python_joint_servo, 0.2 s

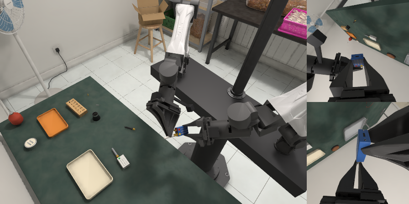R joints 37 11 119 -19 87 48, 444 41 198, 72 61 -35, -23 67 70, 6. L joints 26 -9 142 -20 71 36, 377 56 177, 64 -68 -37, 35 68 -65, 29. Camera 706 284 741, -42 -53 -74, -79 61 1
right.servo_j([0.646, 0.184, 2.074, -0.329, 1.518, 0.831])
right.gripper.move(0.006)
left.servo_j([0.451, -0.161, 2.482, -0.350, 1.231, 0.631])
left.gripper.move(0.029)

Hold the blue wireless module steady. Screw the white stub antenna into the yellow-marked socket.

right.servo_j([0.646, 0.184, 2.073, -0.323, 1.521, 0.831])
right.gripper.move(0.022)
left.gripper.move(0.024)
